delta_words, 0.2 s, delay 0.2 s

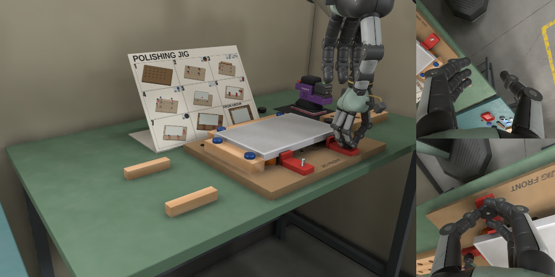R 390 347 899, -1 100 1, -94 0 -34, 24, tips 0 -17 144, 23 6 143, 0 25 148, -23 6 143. L 212 101 519, 0 100 0, -3 0 -100, 54, tips 0 37 145, 23 -35 146, 0 -35 146, -23 -35 146. Base. Camera 405, 0 36 93, 100 0 0

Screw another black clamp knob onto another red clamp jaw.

R up 1 tipaway 0 open 3t500499500i500502500m500502500r500501500 L right 0 open 1t500501500i500499500m500500500r500500500 B500500500
